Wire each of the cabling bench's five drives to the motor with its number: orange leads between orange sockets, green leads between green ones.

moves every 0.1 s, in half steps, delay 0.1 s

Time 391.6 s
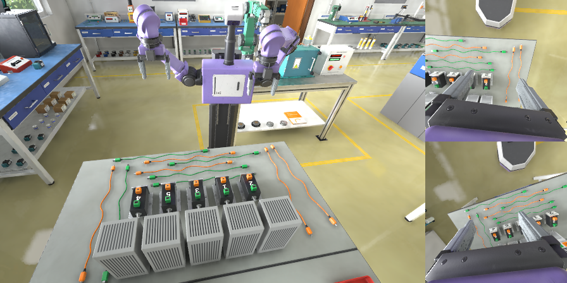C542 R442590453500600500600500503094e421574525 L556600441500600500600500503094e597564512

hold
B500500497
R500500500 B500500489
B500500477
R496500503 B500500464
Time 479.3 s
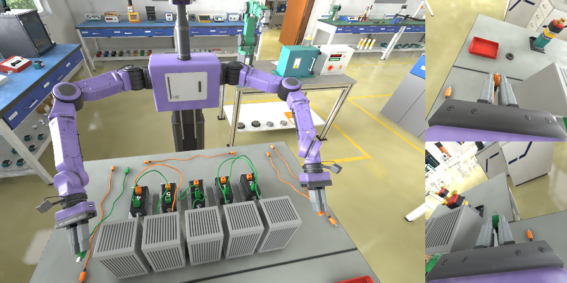C542 R409651301536544418408532477015e364595416 L598652334509562422402492483015e594602458

R521386568496506448500 L411376514496498512500
R529416572501502446500 L394392516496498512500e505470512
R538458573508496447500 L374414519496500512500e501480503
R547494570514492448500 L363436523496502512500
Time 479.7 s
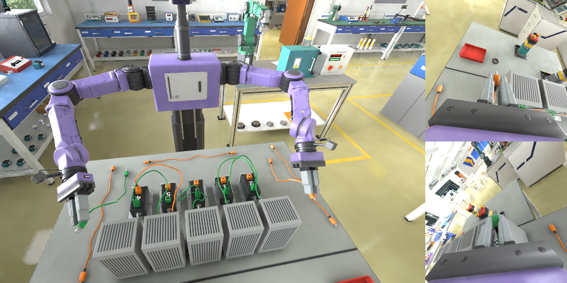C542 R413632313545530416422559479015e350599430 L582630337506560420403485482015e596594462

R547528566518488449500 L354466527499504511500
R542552561522486450500 L351494529499504511500
R531572553523486453500 L355530529501502512500e485506472
R522582544523488453500 L364560530501502512500e482518466
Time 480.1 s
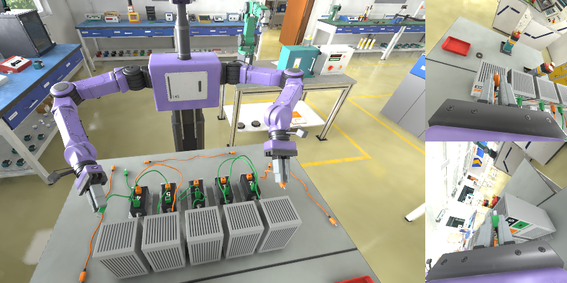C542 R421637324558523422445582483015e347603436 L556625341500559419404478483015e595591461

R514588533520490454500 L383592528502502513500e482530466
R507584524518490453500 L403612525503504511500e482542466
R504574518517492455500 L431622520503502511500
R503560511516492457500 L452618513503502511500
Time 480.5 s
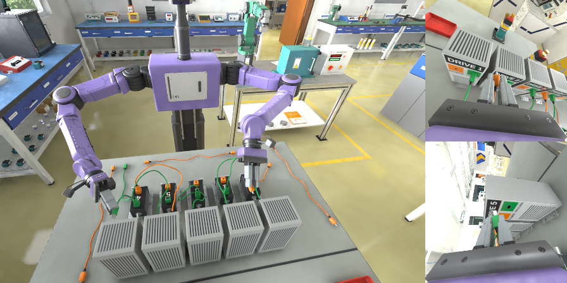C542 R423651330568514428472595491015e347608436 L536641346495560420405472484015e592596455

R504546502514492460500e523530474 L472596506502500510500
R504532493512492465500e526530473 L487572495499500506500
R506516480509494475500e527524471 L496542482497500505500
R506506472506496485500e525518475 L503518472
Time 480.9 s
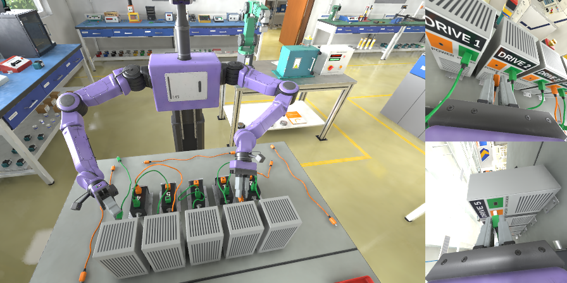C542 R424659330574503433495600498015e351613431 L531657346492560421407467484015e589603452

R506500476e518510480 L503504477
hold
hold
hold
